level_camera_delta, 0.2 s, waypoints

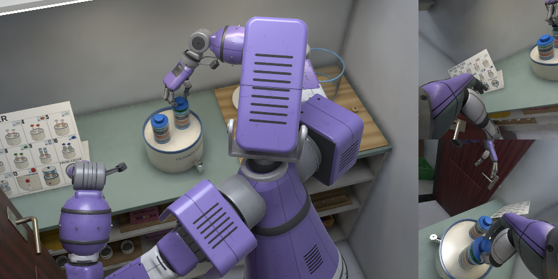R -131 1060 1026, 0 100 4, -85 2 -53, 24, tips 15 27 124, 24 67 125, 6 66 125, -10 43 56. L -356 1027 657, -1 100 0, 60 0 -80, 96, tips 15 13 123, 21 -106 124, 4 -106 125, -13 -107 122. Base. Camera 1307, -2 78 63, 100 3 0

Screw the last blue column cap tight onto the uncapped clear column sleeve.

R500509500500500500485t501514497i499493498m500494498r500500500 L500500500t500500500i500500500m500500500 B500500500
